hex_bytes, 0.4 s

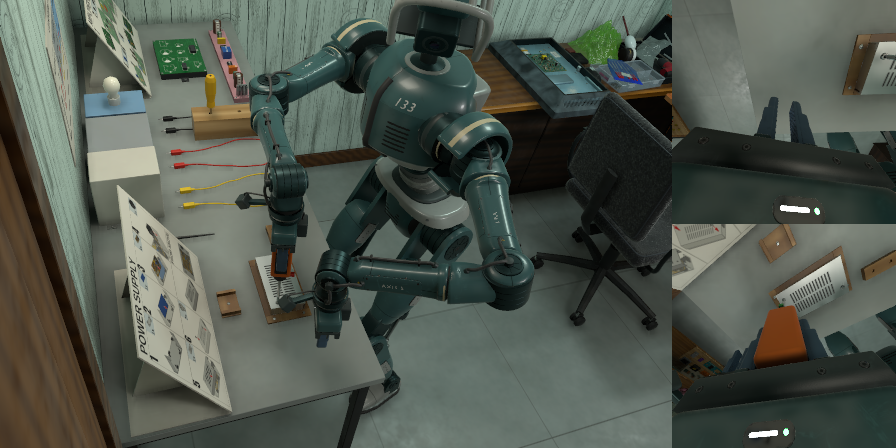R 1 938 830, 0 100 0, -2 0 100, 42. L 96 1031 703, -1 100 -1, -6 1 100, 18. Base. Camera 1129, 9 70 70, 99 -12 0

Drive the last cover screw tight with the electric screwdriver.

800800800800800800BE4800800800800800800D6C800800800
